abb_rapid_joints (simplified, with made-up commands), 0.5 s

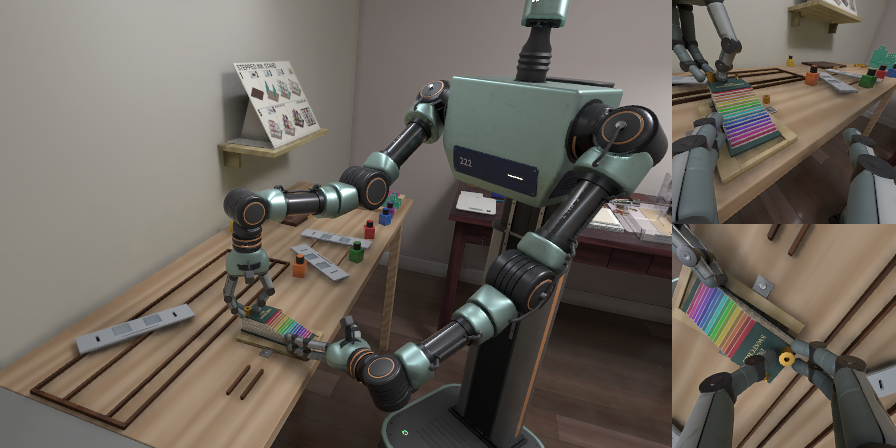R joints 50 -7 47 -4 -97 22, 651 -170 69, 0 0 -100, 96 -29 0, 16, tips 0 -17 146, 12 16 147, -12 16 146. L joints 30 -6 40 73 -84 -19, 532 -55 33, -5 -98 -21, -100 5 0, 126, tips 0 75 145, 12 -74 147, -12 -74 146. Torso joints 731. Base. Camera 957 594 615, -52 -76 -39, -83 55 5
T_ROB_R: MoveAbsJ [49.5,-6.9,47.4,-4.3,-96.8,21.6], v10, fine, tool0;
T_ROB_R: g_MoveTo 15.5;
T_ROB_R: Set_thumb [0.0,-16.9,145.6];
T_ROB_R: Set_index [11.5,16.0,146.6];
T_ROB_R: Set_middle [-11.5,15.6,146.4];
T_ROB_L: MoveAbsJ [29.9,-6.3,40.0,73.4,-83.7,-19.0], v10, fine, tool0;
T_ROB_L: g_MoveTo 126.1;
T_ROB_L: Set_thumb [0.0,75.4,145.1];
T_ROB_L: Set_index [11.5,-74.1,147.0];
T_ROB_L: Set_middle [-11.5,-73.8,146.4];
Set_torso [730.8];
Set_base [0.0,0.0,0.0];

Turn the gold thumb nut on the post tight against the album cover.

T_ROB_R: MoveAbsJ [50.2,-6.7,46.2,-4.2,-96.7,-40.2], v10, fine, tool0;
T_ROB_R: g_MoveTo 15.2;
T_ROB_R: Set_thumb [0.0,-16.8,145.5];
T_ROB_R: Set_index [11.5,15.9,146.5];
T_ROB_R: Set_middle [-11.5,15.0,146.3];
T_ROB_L: Set_thumb [0.0,75.4,145.5];
T_ROB_L: Set_index [11.5,-73.4,147.2];
T_ROB_L: Set_middle [-11.5,-73.7,146.7];
Set_base [-0.1,-0.1,0.0];
